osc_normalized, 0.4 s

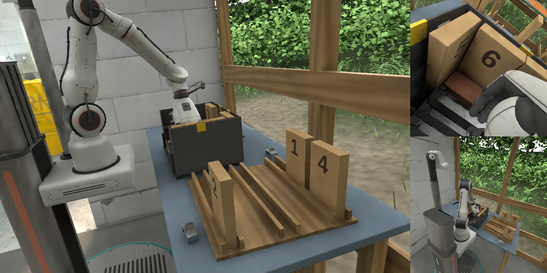R 462 106 99, 2 23 -97, 3 -97 -23, 17, tips 22 47 176, 34 85 178, 8 85 178, -15 61 79, -31 60 72. Base. Camera 264 -945 475, 22 92 -32, 96 -26 -11

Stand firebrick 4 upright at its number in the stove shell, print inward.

[0.134, -0.023, 0.550, -0.063, 0.004, 0.243, 0.38, -0.001, -0.074, 0.000, 0.000, 0.076, 0.000, 0.007, 0.083, 0.000, 0.009, -0.027, 0.075, 0.001, -0.022, 0.061, 0.000, 0.000, 0.000]
